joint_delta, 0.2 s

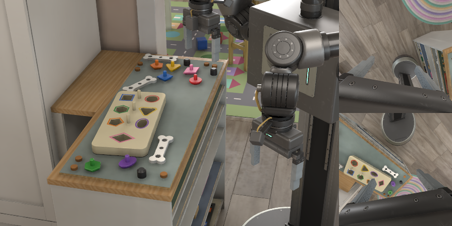R joints 162 17 -123 120 -46 55 -165, 366 -130 347, 0 0 -100, 0 100 0, 110. L joints 137 31 -133 92 -75 38 141, 541 331 258, 0 0 -100, 0 -100 0, 110. Torso joints 640. Base. Camera 1330 1024 1024, -51 -70 -51, -79 61 -4

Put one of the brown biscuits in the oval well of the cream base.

R504504504506501500505500 L505503503510499498506500 B537501528
